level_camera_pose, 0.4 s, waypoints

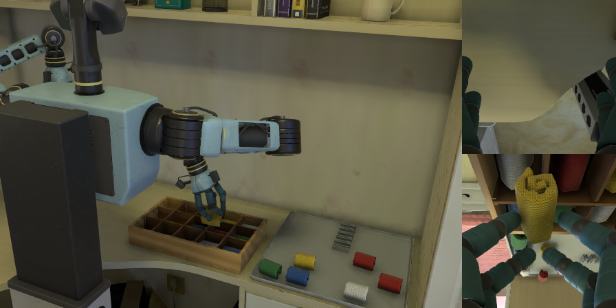R -25 665 1208, 40 90 -15, 35 0 94, 31, tips 19 -23 130, 19 24 131, -19 11 127, -19 -11 127. L -530 414 1408, 0 100 0, 92 0 -40, 112, tips 19 66 131, 19 -66 131, -19 -66 131, -19 66 131. Base. Camera 808, 1 37 93, 100 -3 0
R494666552540590485535500594031t500500500i500500500m500500500r500500500 L368603602500600500592500460112t500500500i500500500m500500500r500500500 B500500500

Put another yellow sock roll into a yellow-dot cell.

R476668552539590483539500592016t500508498i500486496 L367604602500600500592500460112
